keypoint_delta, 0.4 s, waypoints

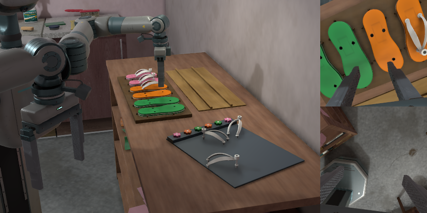R -242 502 866, 0 100 0, -49 0 -87, 128. L -14 653 1867, 0 100 1, 4 -1 100, 61. Base. Camera 753, -1 38 92, 100 3 0

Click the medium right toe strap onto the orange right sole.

R500500500 L570501356510500496488498498 B500500500
